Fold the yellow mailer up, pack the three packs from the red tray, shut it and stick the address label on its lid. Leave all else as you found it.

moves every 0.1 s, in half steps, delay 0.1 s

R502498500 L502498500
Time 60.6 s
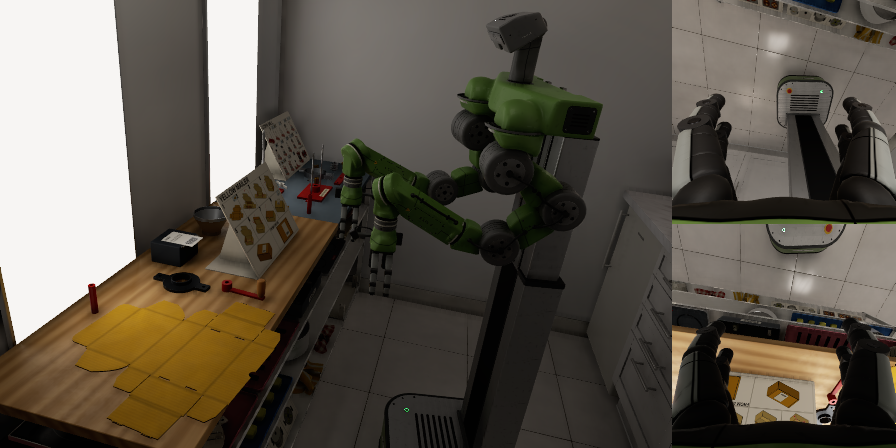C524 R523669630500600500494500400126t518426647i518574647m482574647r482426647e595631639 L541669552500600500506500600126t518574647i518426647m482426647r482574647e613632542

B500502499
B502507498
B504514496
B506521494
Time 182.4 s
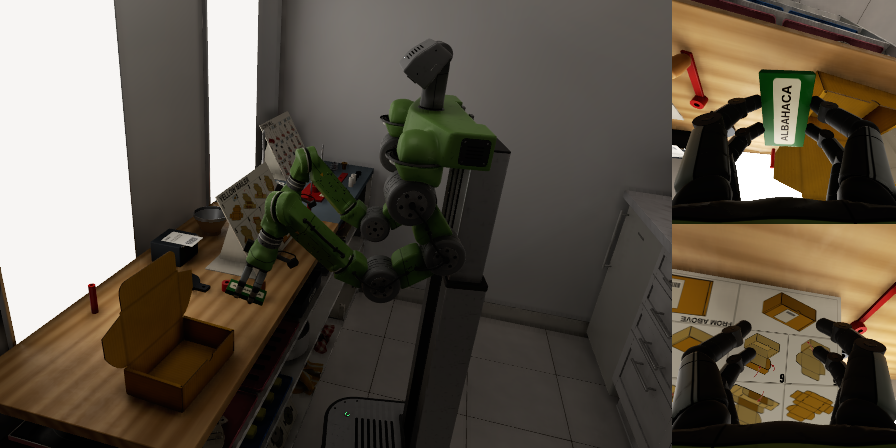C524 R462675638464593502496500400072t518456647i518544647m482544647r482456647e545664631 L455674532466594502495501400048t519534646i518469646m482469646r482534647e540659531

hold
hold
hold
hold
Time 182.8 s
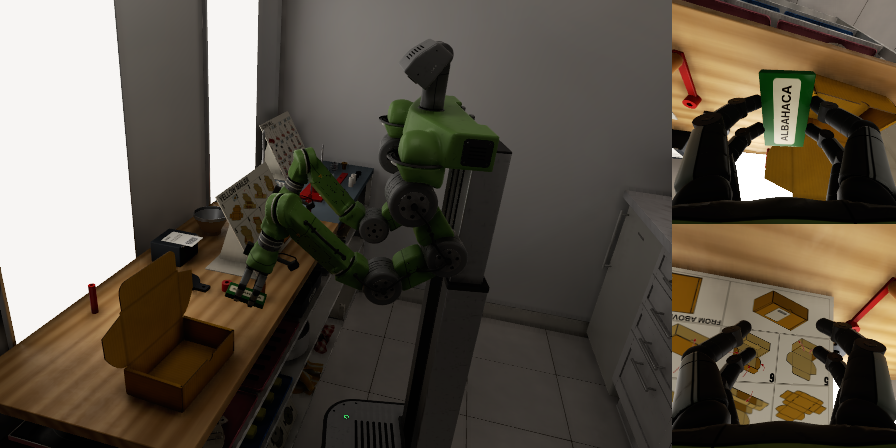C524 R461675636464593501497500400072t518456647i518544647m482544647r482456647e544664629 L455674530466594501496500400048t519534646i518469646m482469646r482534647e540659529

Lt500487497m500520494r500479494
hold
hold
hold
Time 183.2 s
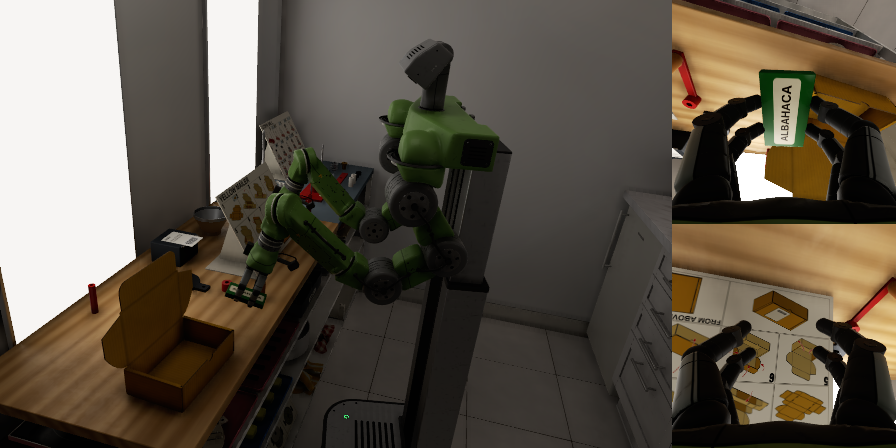C524 R461675635464593501497500400072t518456647i518544647m482544647r482456647e544664629 L455674529466594502496500400048t519534646i518470646m482469646r482534646e540659529

L469506469498508490500
L436514434495516480500
L417518417495520476500
L417518415495520476500
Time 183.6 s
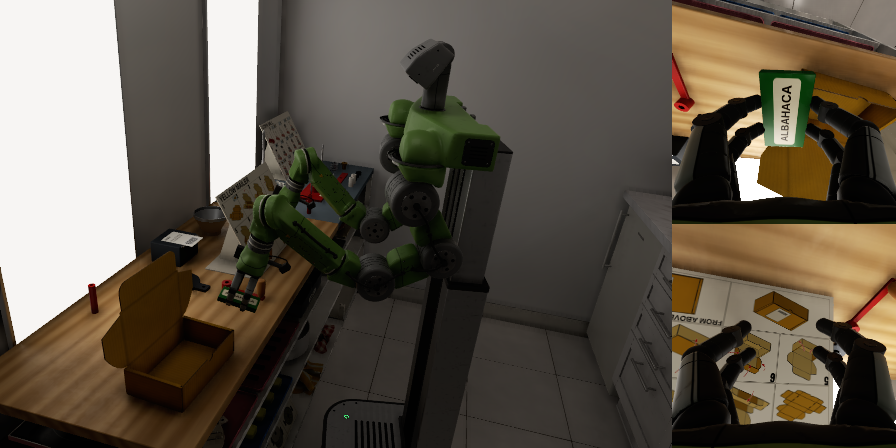C524 R462675636464593501497500400072t518456647i518544647m482544647r482456647e544664629 L449676523473596502491499400048t519534646i518470646m482469646r482534646e532655528

L419518417495520478500
L421516417495520478500
L421516419495520480500
L425512423493518482500
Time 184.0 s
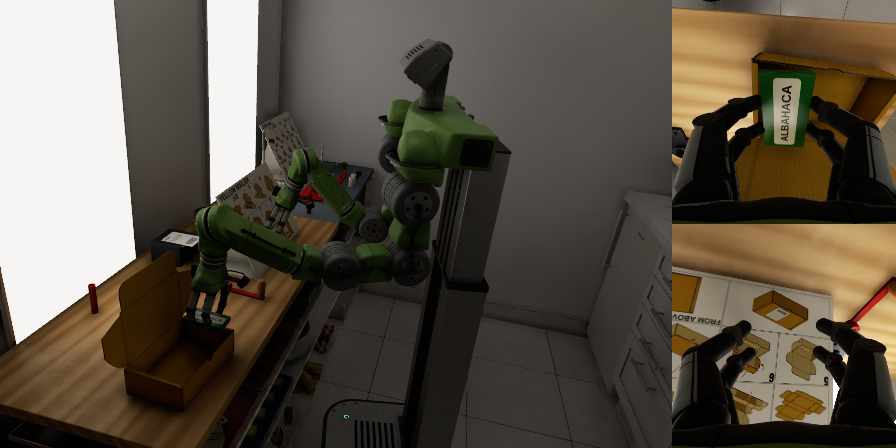C524 R461675635464593501497500400072t518456647i518544647m482544647r482456647e544665629 L433680506491600502476500403048t519534646i518470646m482469646r482534646e509644520

L452506450496510490500
L483500481498504498500
hold
L504496504498500502500
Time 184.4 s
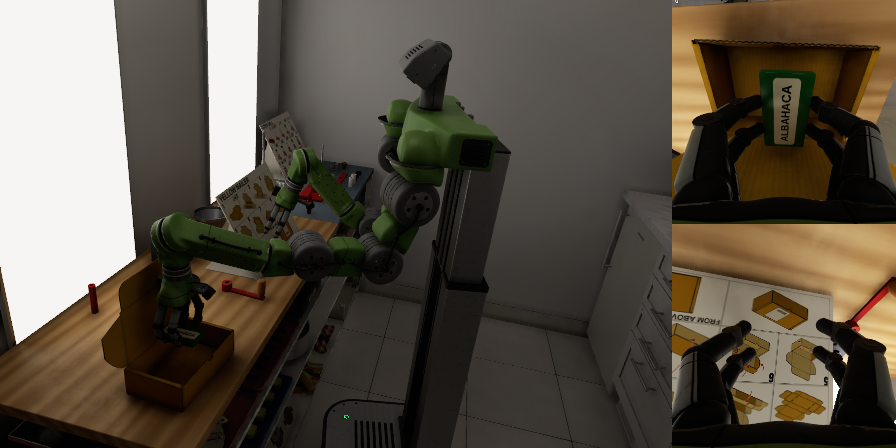C524 R461675635464593501497500400072t518456647i518544647m482544647r482456647e544665629 L422683495501600501469501405048t519534646i518470646m482469646r482534646e495636514

hold
hold
hold
hold
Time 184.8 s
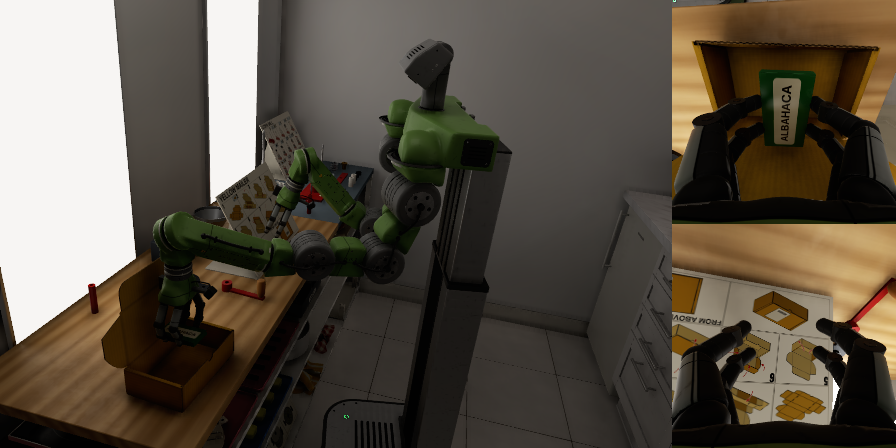C524 R461675635464593501497500400072t518456647i518544647m482544647r482456647e544664629 L422682496500600500468500405048t519534646i518470646m482469646r482534646e495637515

hold
hold
L502498500
hold
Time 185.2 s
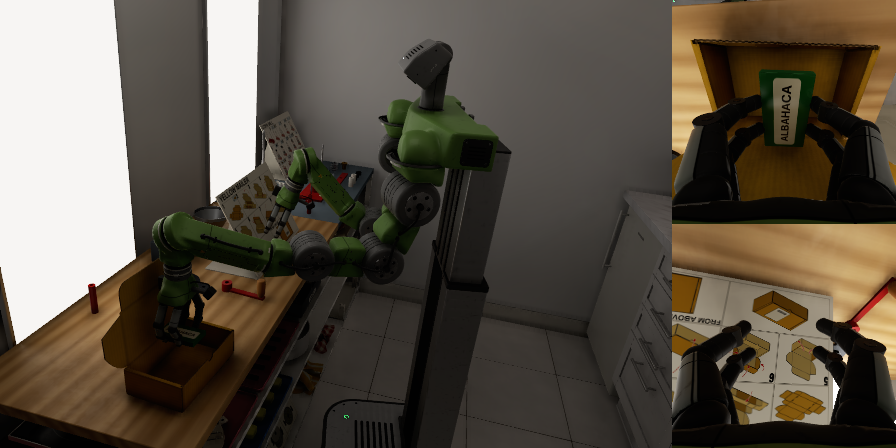C524 R461675635464593501497500400072t518456647i518544647m482544647r482456647e544664629 L422682496500600500468500405048t519534646i518470646m482469646r482534646e495637515

hold
hold
L502540502
L502584502
L502610502
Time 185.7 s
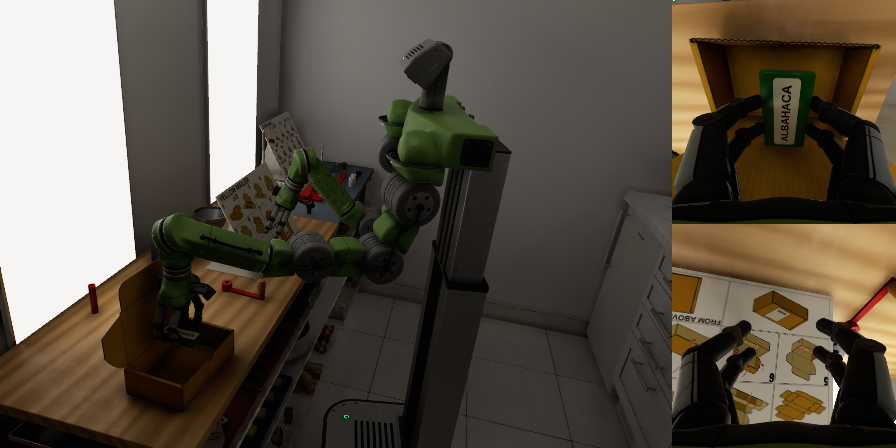C524 R461675635464593501497500400072t518456647i518544647m482544647r482456647e544664629 L422685495500600500469500405048t519534646i518470646m482469646r482534646e495638515

L500604500
L502578502
L502546502
L504518502
